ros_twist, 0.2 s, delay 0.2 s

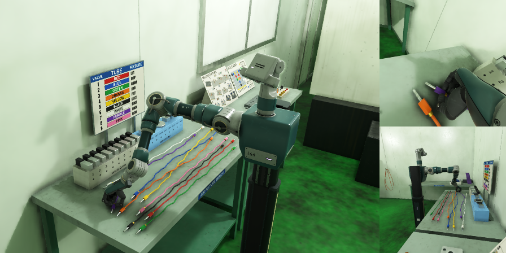R 393 -539 1, 9 3 -100, 46 -89 1, 3, tips 17 33 107, 18 58 108, 7 43 74, -10 40 66, -22 39 59. Base. Camera 1305 349 979, -79 -44 -42, -50 86 4

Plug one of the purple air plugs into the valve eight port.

twist: {linear: {x: 0.001, y: 0.001, z: 0.089}, angular: {x: 0.00, y: 0.00, z: 0.00}}
gripper: {position: 0.000}
thumb: {thumb_x: 0.000, thumb_y: 0.000, thumb_z: 0.000}
index: {index_x: 0.002, index_y: -0.005, index_z: -0.005}
middle: {middle_x: 0.000, middle_y: 0.000, middle_z: -0.005}
ring: {ring_x: 0.000, ring_y: 0.005, ring_z: -0.004}
little: {little_x: -0.002, little_y: -0.001, little_z: -0.005}
cmd_vel: {linear: {x: 0.000, y: 0.000}, angular: {z: 0.00}}
